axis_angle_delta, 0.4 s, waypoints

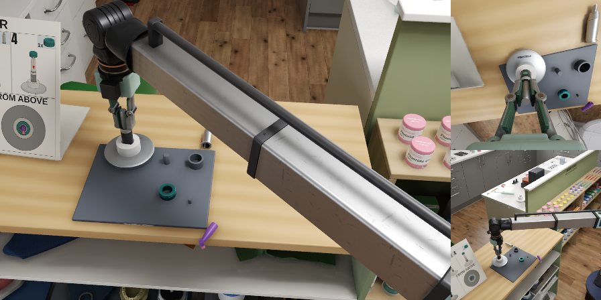R 789 -636 105, 1 0 -100, -98 18 -1, 14. Camera 537 109 762, 4 -72 -70, -100 -7 2

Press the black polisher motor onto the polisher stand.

position: 0.1 0.0 -1.4; rotation: 0.62 0.79 -0.01 0.3; gripper: 0.0
